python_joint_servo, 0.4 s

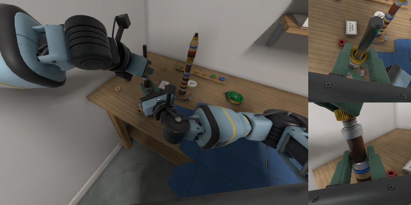R joints 92 30 -86 121 -25 -70 -94, 566 -15 953, 94 33 0, 33 -94 0, 27. L joints 130 29 -89 111 63 -57 -128, 563 -15 1028, 58 -50 -65, -65 -76 0, 28. Torso joints 360. Base. Head -6 49. Camera 208 -8 1258, 66 -7 -75, -10 -99 0
right.servo_j([1.604, 0.520, -1.502, 2.110, -0.443, -1.224, -1.635])
right.gripper.move(0.027)
left.servo_j([2.275, 0.509, -1.550, 1.944, 1.097, -1.002, -2.225])
left.gripper.move(0.028)
torso.move(0.360)
base.move(0.000, 0.000, 0.000)
head.move(-0.101, 0.851)

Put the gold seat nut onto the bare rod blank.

right.servo_j([1.603, 0.520, -1.502, 2.110, -0.444, -1.223, -1.635])
right.gripper.move(0.013)
left.servo_j([2.254, 0.545, -1.540, 1.915, 1.208, -0.901, -2.430])
left.gripper.move(0.043)
head.move(-0.101, 0.849)
